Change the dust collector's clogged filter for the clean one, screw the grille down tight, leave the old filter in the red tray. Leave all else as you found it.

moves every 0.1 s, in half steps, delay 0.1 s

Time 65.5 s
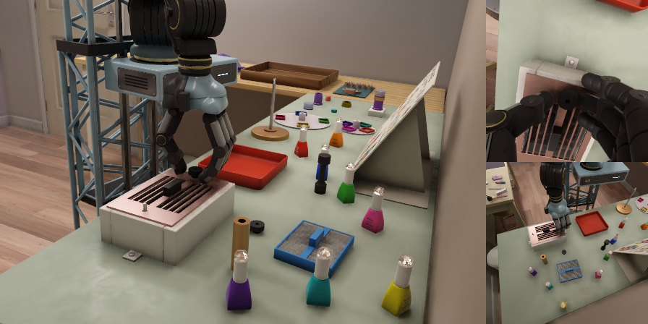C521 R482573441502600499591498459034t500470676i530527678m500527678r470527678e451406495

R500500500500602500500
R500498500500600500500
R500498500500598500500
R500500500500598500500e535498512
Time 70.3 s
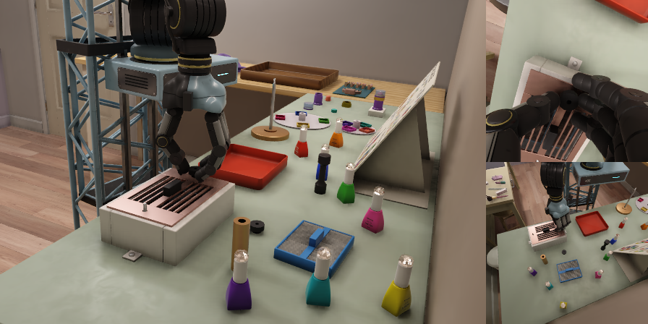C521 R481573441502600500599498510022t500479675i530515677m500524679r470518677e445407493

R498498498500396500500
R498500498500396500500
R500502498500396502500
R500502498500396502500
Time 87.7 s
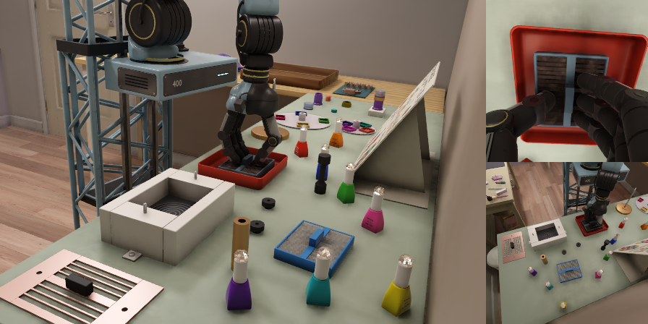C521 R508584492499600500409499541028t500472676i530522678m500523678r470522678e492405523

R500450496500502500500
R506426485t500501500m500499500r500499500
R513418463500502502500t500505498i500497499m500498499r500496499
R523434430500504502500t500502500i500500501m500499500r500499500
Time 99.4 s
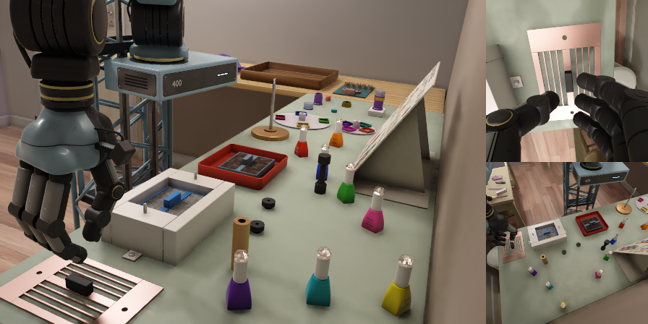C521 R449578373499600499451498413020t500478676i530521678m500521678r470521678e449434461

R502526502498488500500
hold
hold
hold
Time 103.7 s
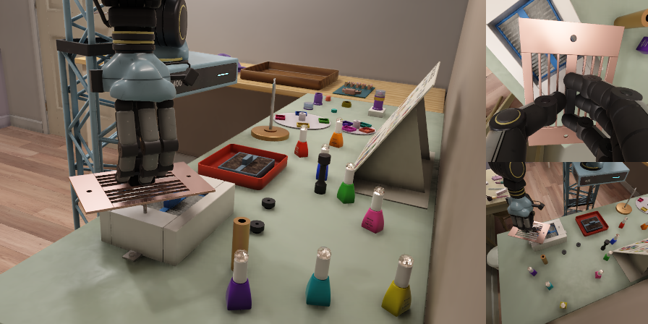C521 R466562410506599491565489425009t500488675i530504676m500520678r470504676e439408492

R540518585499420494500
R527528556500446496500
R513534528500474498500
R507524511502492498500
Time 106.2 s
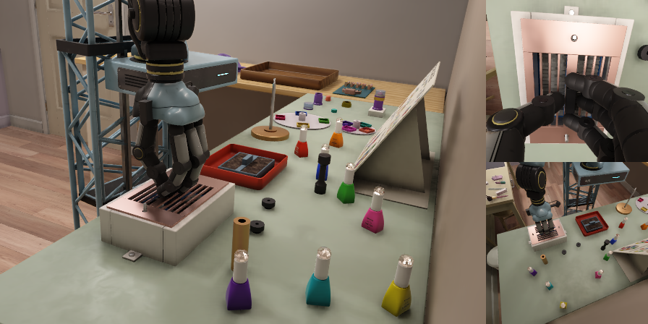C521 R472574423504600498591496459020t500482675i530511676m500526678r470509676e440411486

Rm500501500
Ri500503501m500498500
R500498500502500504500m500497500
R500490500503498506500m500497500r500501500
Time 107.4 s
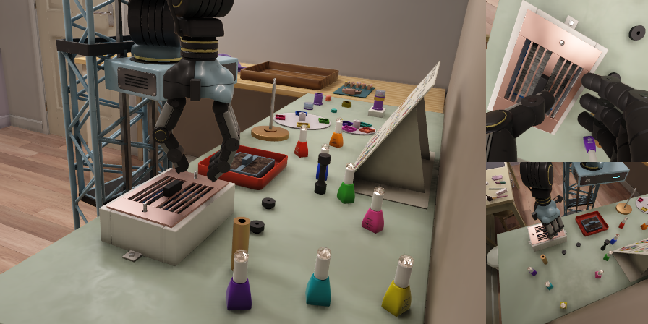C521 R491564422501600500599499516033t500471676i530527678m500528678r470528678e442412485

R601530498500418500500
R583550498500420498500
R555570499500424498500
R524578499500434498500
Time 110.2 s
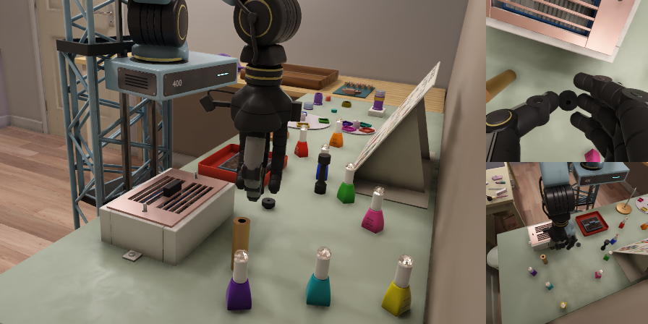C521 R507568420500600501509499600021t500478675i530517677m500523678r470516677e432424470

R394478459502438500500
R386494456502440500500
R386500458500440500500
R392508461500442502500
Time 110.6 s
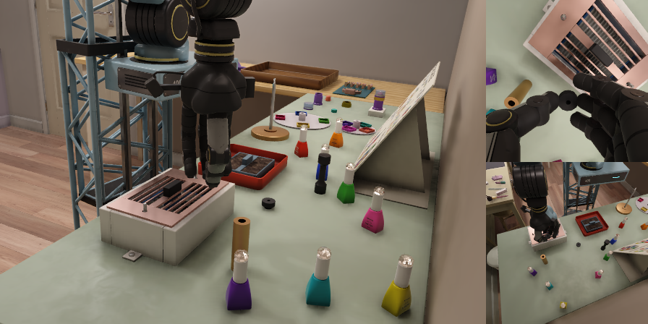C521 R485564411500600502464498593021t500478675i530516677m500523678r470516677e412428472

R402514464500446502500e422534499
R431524471500460500500e438536493
R460528485500474500500e457536489
R486520496498486502500e477524491
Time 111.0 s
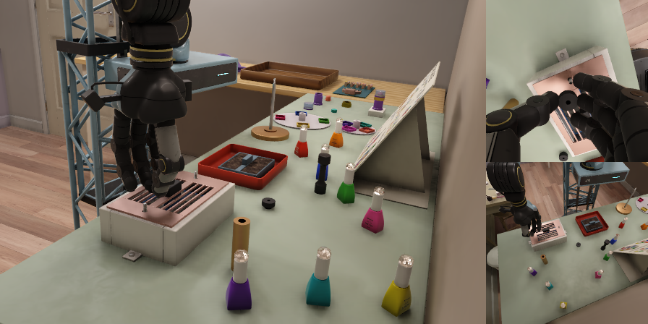C521 R467567404500600502434498575021t500478675i530516677m500523678r470516677e398435471

Re492508497
R500500500
hold
hold
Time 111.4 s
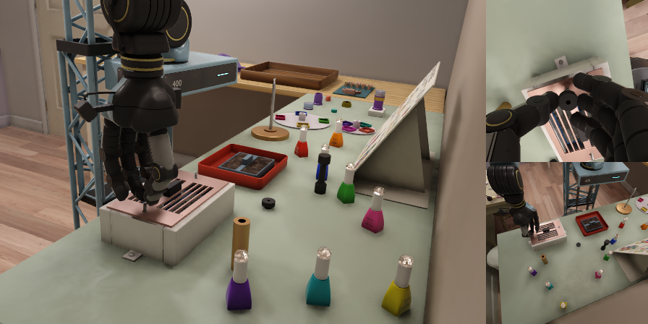C521 R466569404499600501431499573021t500478675i530516677m500523678r470516677e397436471

R500504502
R500510502
R500512502502500500500
R500510500
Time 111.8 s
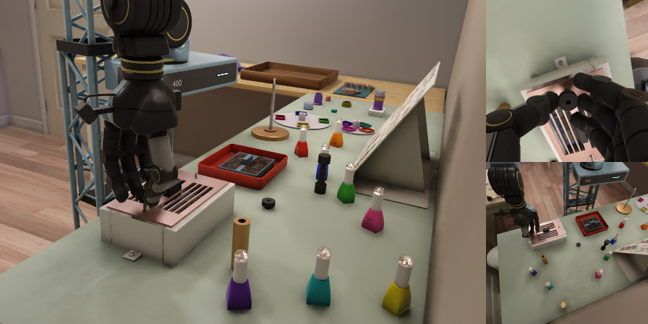C521 R466571404499600501431498573021t500478675i530516677m500523678r470516677e397437470

R500512500
R502512500
R502510500
R502506500500508500500
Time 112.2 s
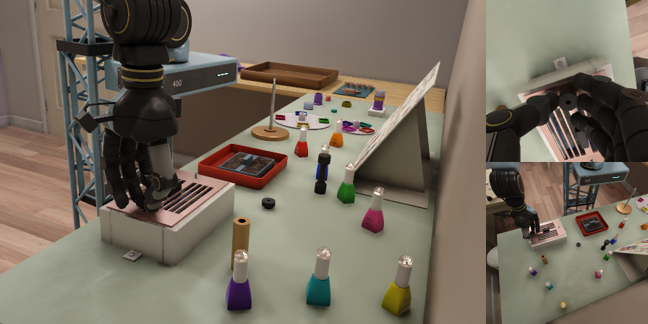C521 R466573404499600502431498573021t500478675i530516677m500523678r470516677e397439468

R500504500500540500500
R500500500500576500500
R500500500498594500500
R500500500498598500500
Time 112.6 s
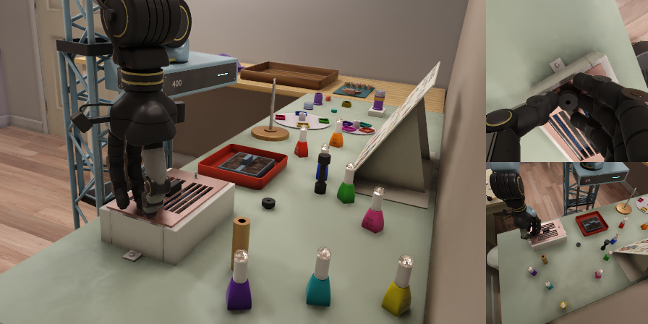C521 R466574404499600502464498593021t500478675i530516677m500523678r470516677e404434470

R500500500500596500500
R498500500500596500500e537476509
R498500500500598500500
R498500500500600500500
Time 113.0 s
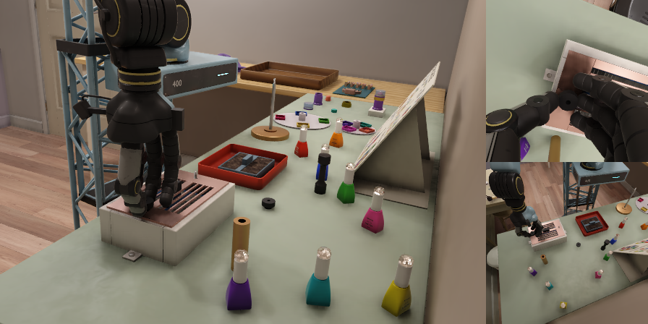C521 R465574404501600502535498594021t500478675i530516677m500523678r470516677e412428472

R500500500500600500500m500491498r500499500
R500500500500600500500
R500500500500600500500
R500500502500600500500
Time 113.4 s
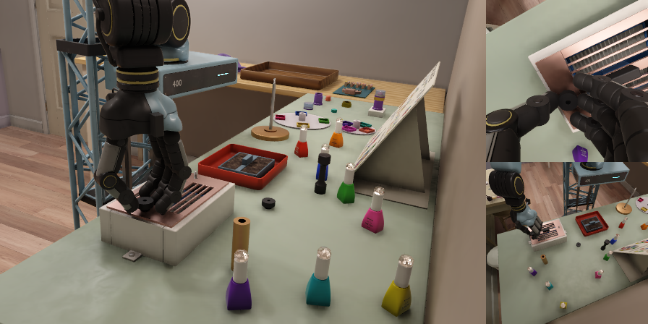C521 R465574404502600501590498544021t500478675i530516677m500523678r470516677e423422474

R500500502500602502500
R500502502500602502500e547484510
R500500500500600500500
R500500502500600500500
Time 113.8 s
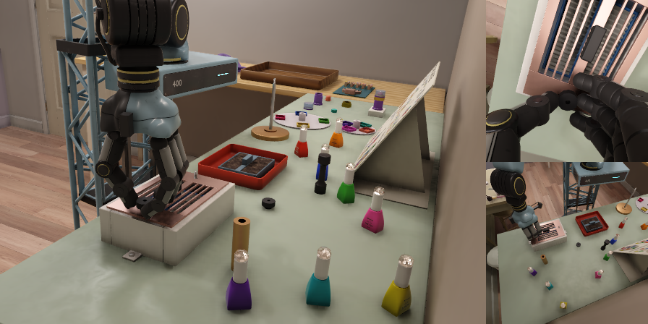C521 R465574404502600500595498470021t500478675i530516677m500522679r470515677e433419477

R500502502500600500500
R500502502500602502500
R500502502500602500500
R502502500500600500500
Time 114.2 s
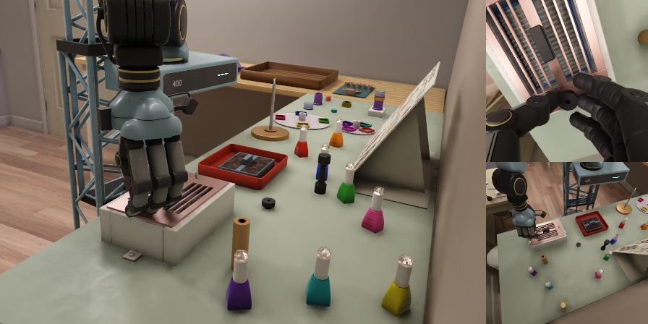C521 R465574405501600498548498413021t500478675i530516677m500522679r470515677e445417479

R500500500502600500500
R502502500502602500500
R502502500500602502500
R502500500500600502500e548502506
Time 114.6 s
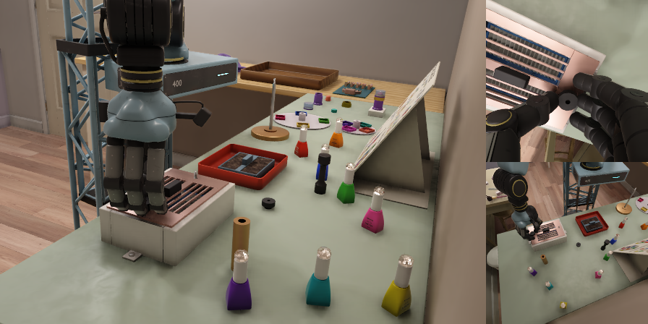C521 R466574405500600498475499403021t500478675i530516677m500522679r470515677e456416480

R502502500500600500500
R500502500500600500500
R502502500500600500500
R502502500500602500500
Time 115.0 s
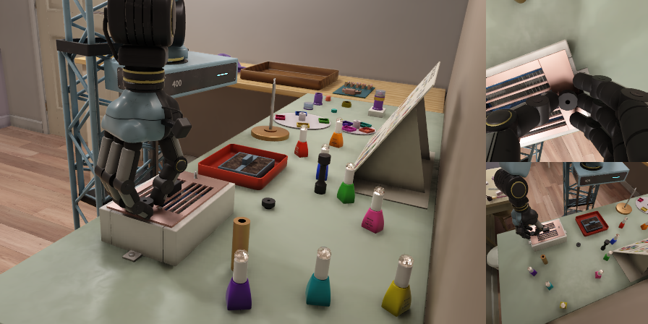C521 R466574404499600499415498447021t500478675i530516677m500522679r470515677e466417481

R500502500502602500500
R502502500502600500500
R500502498500600500500
R500502498500600500500e542514501
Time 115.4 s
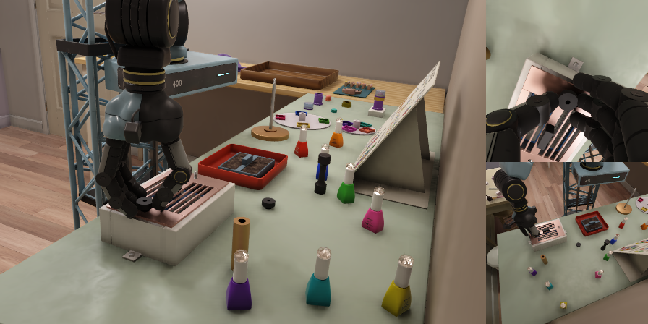C521 R466574404498600501402498520021t500478675i530516677m500522679r470515677e477420482

R500502498500600500500
R500502500500602500500
R500502500500602500500
R500502498500600500500
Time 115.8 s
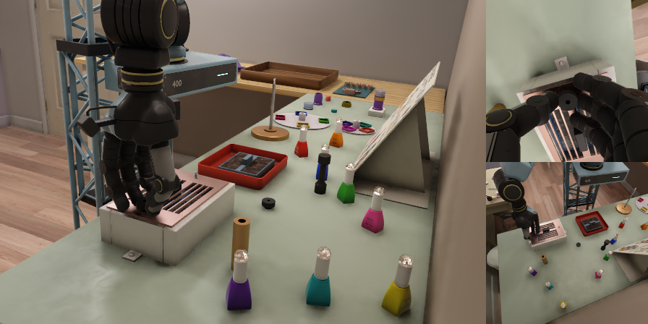C521 R465574404499600501443498582021t500478675i530516677m500522679r470515677e487423483

R500502498500600500500
R500502500502590500500t500503499m500494498e538520501
R500502500500564500500t500501500m500499500
R500502500500542500500t500499500i500501500m500501500r500501500
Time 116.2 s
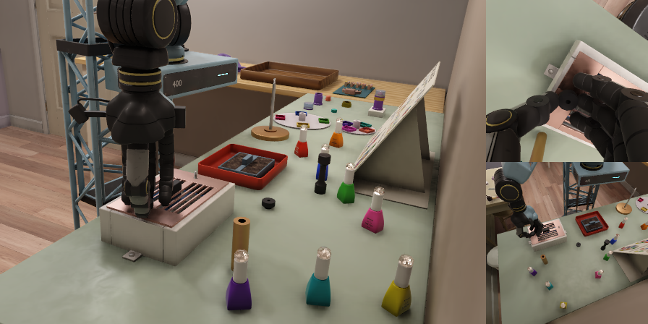C521 R465574404500600502509498600022t500478675i530516677m500523679r470515677e495427483

R500502500500534500500
R500504500500534500500t500498500i500502500m500501500r500502500e528516499
R498504502502534500500i500502500r500502500e562538504
R500504502502532500500t500495500i500505500m500504500r500505500e596566506
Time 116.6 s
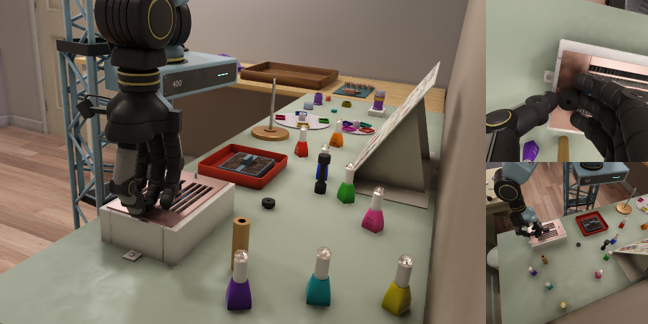C521 R465574404501600502536498593025t500476675i530517677m500525679r470517677e502431483

R502502498500522500500t500494500i500508501r500508501e582558506
Ri500508501r500508501
Rt500498500m500502499r500506501
Rm500500499
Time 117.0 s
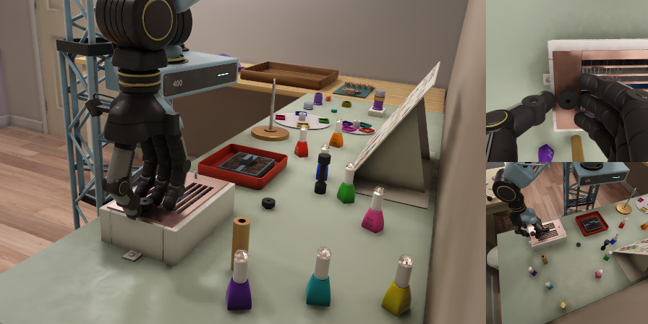C521 R465574404501600502548498588034t500471676i530525678m500528679r470524677e512439484

hold
R500498502500472500500m500499500r500501500
R500496502500434500500i500501500
R500496502500412500500
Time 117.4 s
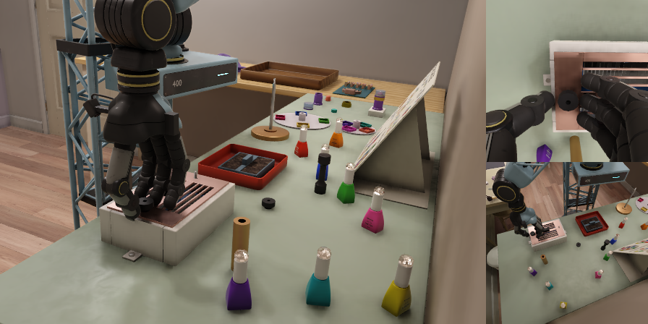C521 R465574404501600502534498594033t500471676i530526678m500528678r470526678e510436484

R502498502500406500500
R502498502498404500500
R500498502498402500500
R498498502500404500500
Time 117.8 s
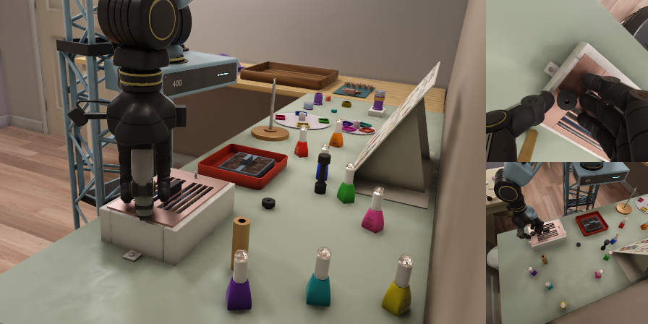C521 R465574404500600502464498593033t500471676i530527678m500527678r470527678e500429484

R500500500500402500500
R502500498500400500500
R500498500500400500500
R500500500500400500500
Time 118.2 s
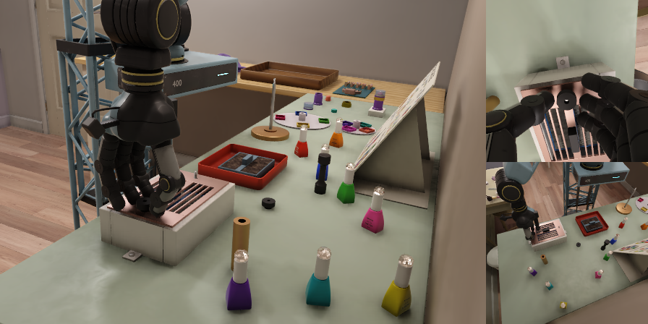C521 R465574404498600501411498545033t500471676i530527678m500527678r470527678e491424483

R500500500498400500500
R500498500500398498500
R500498500500398498500
R498500500500400500500
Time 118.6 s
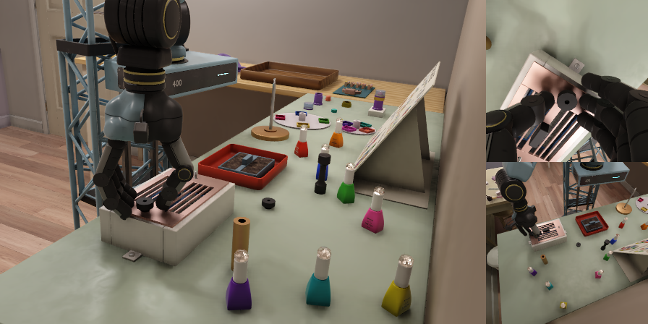C521 R465574404498600500405498470033t500471676i530527678m500527678r470527678e479420483

R500500500500400500500
R502498502500400500500
R500500500500400500500
R500500500500400498500
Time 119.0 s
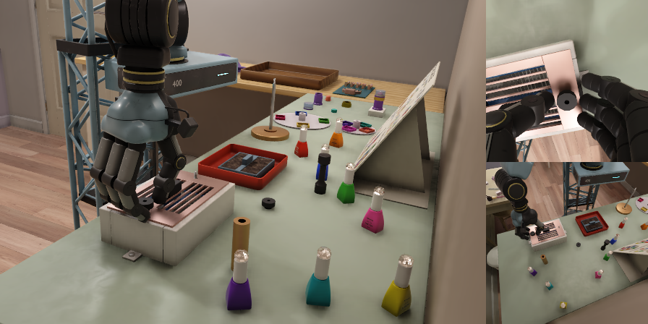C521 R465574404499600499451498413033t500471676i530527678m500527678r470527678e469418482

R500500500500400498500
R498498500500398500500
R500500502500398500500
R500500500500400500500
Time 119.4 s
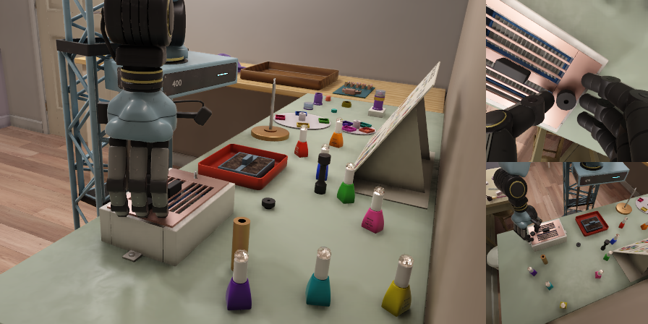C521 R465574404500600498525498403033t500471676i530527678m500527678r470527678e458416480

R500500500500400500500
R500498500500400500500
R500500502500400500500
R500500500500400498500
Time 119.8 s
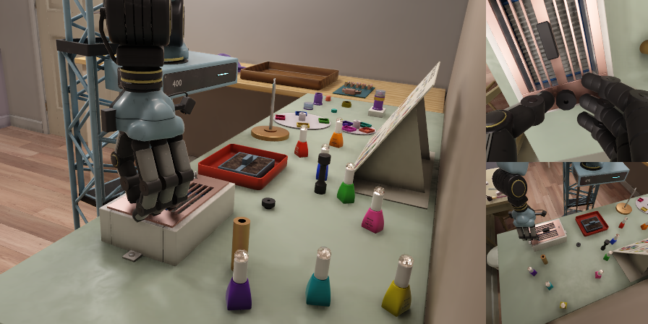C521 R466574404501600499585499447033t500471676i530527678m500527678r470527678e448417479

R500500500502398498500
R500500500500398500500
R500500500500400500500
R500500500500400500500
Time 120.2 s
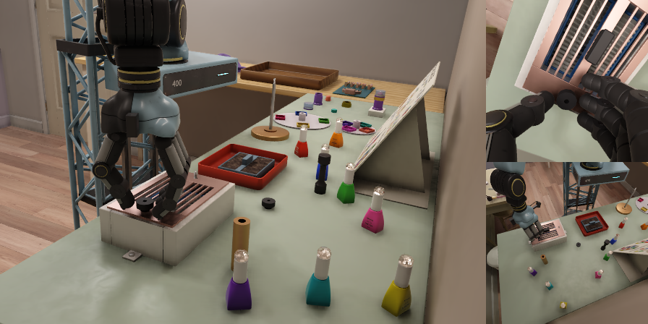C521 R466574404502600500598498520033t500471676i530527678m500527678r470527678e438418477

R498500500500400500500
R500500500500400500500
R502500500500400500500e447516490
R500500500500398500500
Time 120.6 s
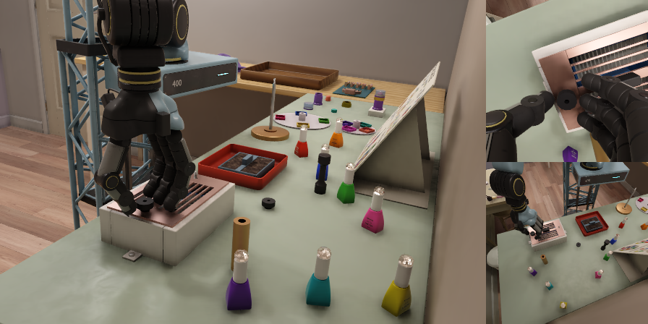C521 R466574404501600502557498582033t500471676i530527678m500527678r470527678e428421475

R498500500500398500500
R500500502500400500500
R502500500500404500500i500499500m500499500r500499500
R500502500500424500500t500504500i500496500m500496500r500496500
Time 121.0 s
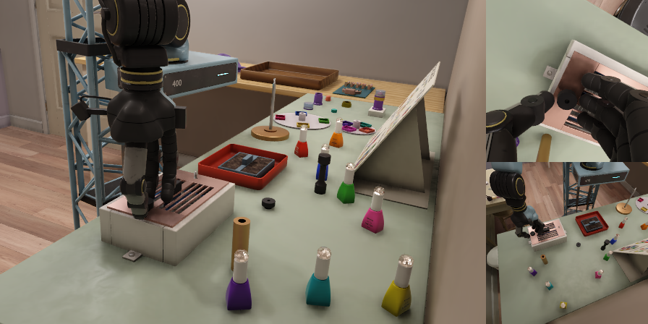C521 R466574404499600502485498599033t500471676i530527678m500527678r470527678e418425473

R500502500500448500500m500495500
R502500500500462500500t500504500i500496500r500496500
R502500500500466500500t500504500i500496500m500495500r500496500
R500502500502466500500t500504500i500496500m500499500r500496500e451530488
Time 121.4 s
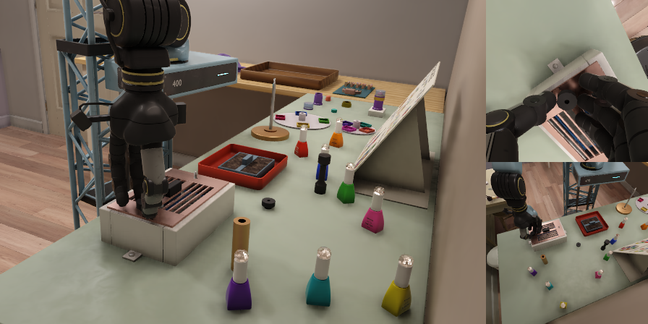C521 R466574404499600501448498586025t500474675i530523678m500523678r470523678e414427472

R500504500502466500500t500504500i500496500m500501500r500496500e408560479
R498502498500476498500t500502499i500500499m500498499r500500499e417556484
Rt500506498i500499499m500495499r500499499
R502500502500498500500t500510497i500497499m500491498r500497499
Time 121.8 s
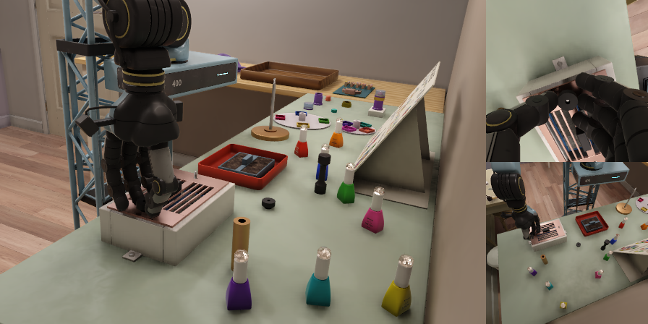C521 R466574404499600502431498573023t500477675i530520677m500524678r470519677e400437469

Rt500510496i500496499r500496499
R498500500500502500500t500510496i500496499m500490497r500496499
R498500500500530500500i500497499r500497499
R498500500500568500500m500489497
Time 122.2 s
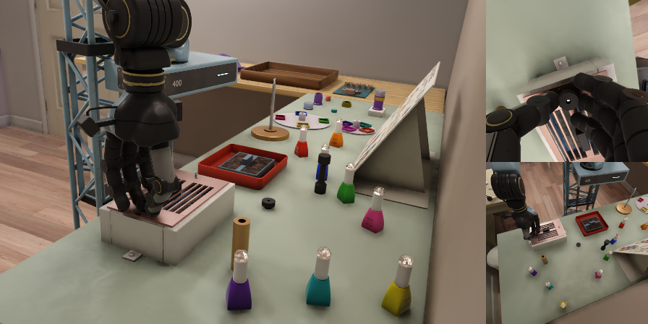C521 R466574404499600502433498575021t500479675i530516676m500523678r470516676e401436469

R498498500500592500500t500509497e535472508
R498498500500598500500i500499500
R498500500500598500500
R498498502500598500500
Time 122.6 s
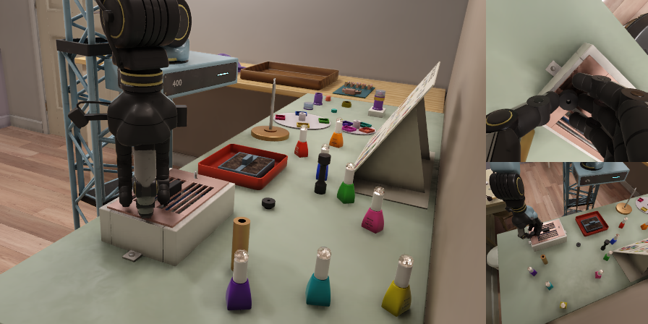C521 R466574404500600502493498600021t500479675i530515676m500523678r470515676e410430470

R498498502500598500500
R498500502500598502500e543476511
R498498502500600502500
R498498502500600500500
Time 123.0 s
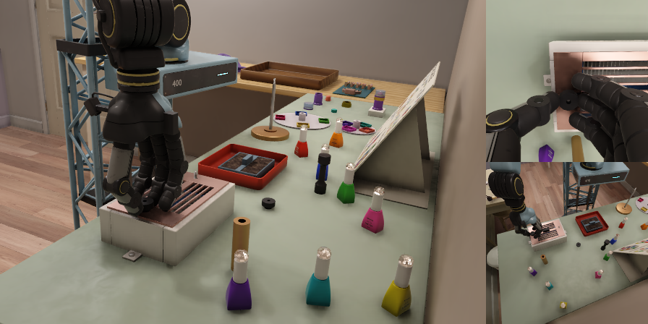C521 R465574404501600502563498578021t500479675i530514676m500523679r470515676e419425473

R500498504500600500500
R500500504500600500500
R500498502500602500500
R500498502500602502500
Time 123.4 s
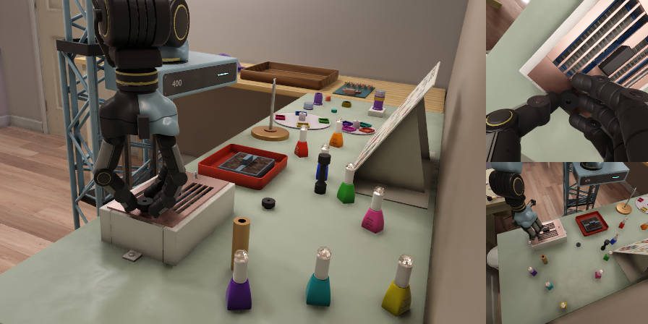C521 R465574404502600501599498514021t500479675i530514676m500523679r470514676e429420475

R502498502500600502500
R502498502500600500500
R502500502500602500500
R502498502500602502500t500509497m500488496r500499500e547492510
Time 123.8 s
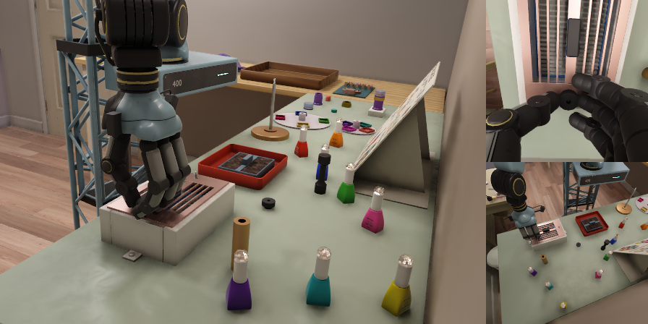C521 R465574404502600499581498441021t500479675i530514676m500523679r470514676e441417478

R504498502500600502500
R504500500500600500500
R504500500500600500500
R502498500500600500500
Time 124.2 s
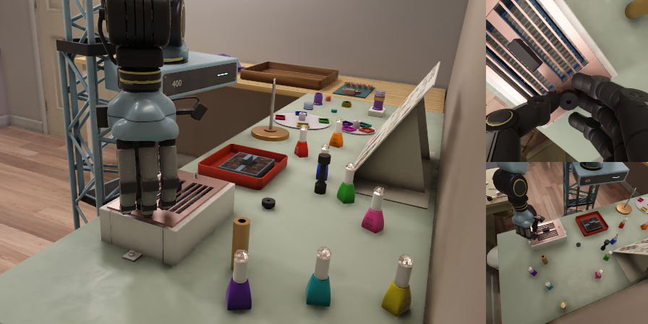C521 R465574405501600499518498402021t500479675i530514676m500523679r470514676e451416479

R502498500500602500500
R502498498500602500500
R502500498500600502500
R502500498500600502500
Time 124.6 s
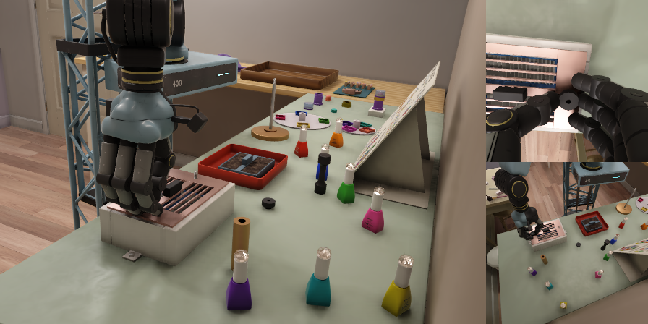C521 R466574405500600499445499416021t500479675i530514676m500523679r470514676e462417481

R502498498500600500500
R502500498500600500500
R500500498500602500500e544510501
R500498498500602500500
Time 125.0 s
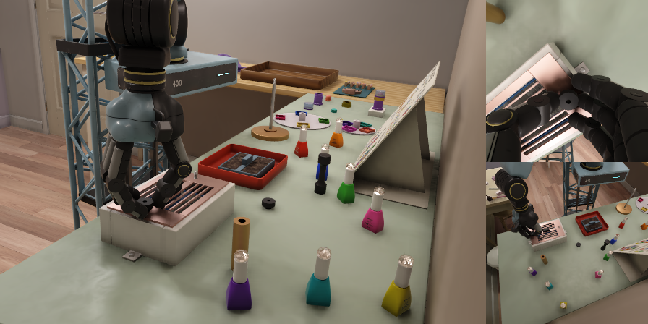C521 R466574404498600500403498477021t500479675i530514676m500523679r470514676e473419482

R498500498500600500500
R498500498502600500500
R498498498502602500500
R498500498500602500500
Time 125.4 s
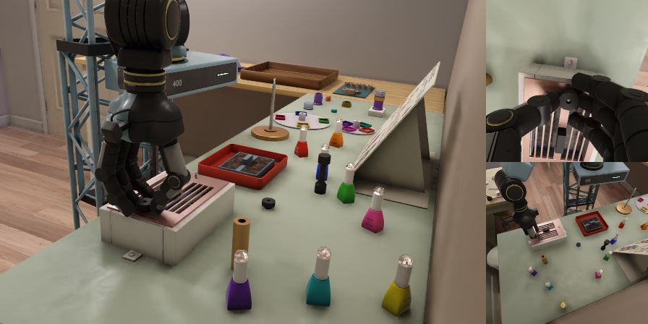C521 R466574404499600501414498550021t500479675i530514676m500523679r470514676e483422482

R498500500500600502500
R498498500500600500500
R498500500500600500500e540520503
R498500502500596500500t500507498i500499500m500490497
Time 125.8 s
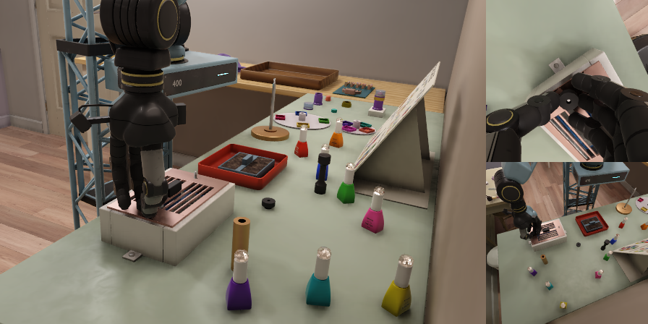C521 R465574404500600502472498596021t500479675i530514676m500523679r470514676e493426483

R498500500500574500500t500502499i500499500m500497499
R498498502500548500500t500499500i500501500m500501500
R498500502502534500500r500501500
R500500502502532500500t500499500i500502500m500501500r500502500
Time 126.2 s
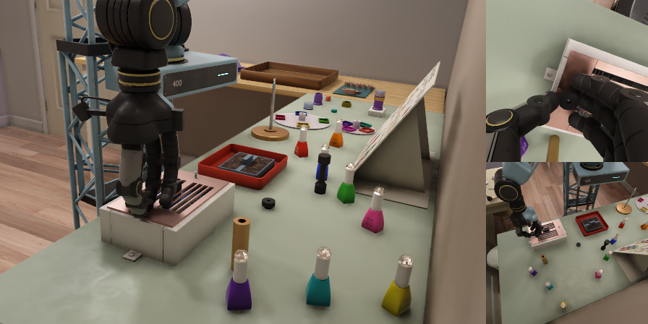C521 R465574404501600502521498598023t500478676i530514676m500524679r470514676e499429483

R498500502500532500500i500502500m500501500e536522502
R498502502500534500500t500497500i500504500m500503500r500504500e574548507
R502502500500528502500t500494500i500508501m500505500r500509501e582558506
Rt500493500i500509502m500503500r500509502e550536506
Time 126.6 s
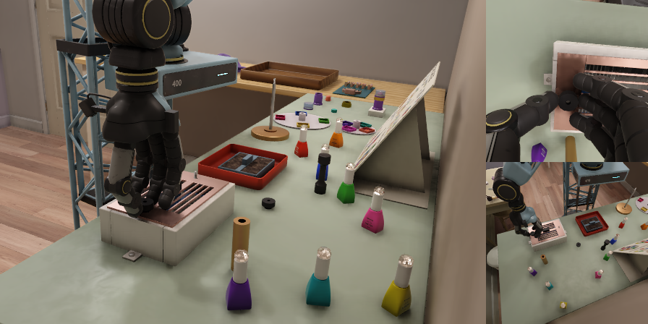C521 R465574404501600502545498589027t500476676i530517676m500526679r470517676e511437484

R500500500500502500500t500496500i500508502m500502500r500508502
Rm500499499r500505501
R500500500
R500498500500482500500
